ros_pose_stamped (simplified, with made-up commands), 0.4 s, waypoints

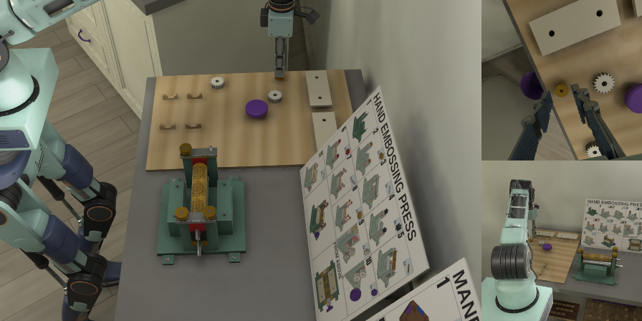R 666 220 61, 0 0 -100, -10 -99 0, 38. Base. Camera 575 -966 1046, -1 65 -76, 100 -2 -3
pose: {position: {x: 0.6657, y: 0.2203, z: 0.0615}, orientation: {x: -0.999, y: 0.051, z: 0.003, w: 0.001}}
gripper: {position: 0.0376}
base: {forward: 0.0000, left: 0.0000, turn_left: 0.000}

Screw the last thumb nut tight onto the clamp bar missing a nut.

pose: {position: {x: 0.6654, y: 0.2207, z: 0.0362}, orientation: {x: -0.999, y: 0.049, z: 0.003, w: 0.001}}
base: {forward: 0.0000, left: 0.0002, turn_left: 0.000}
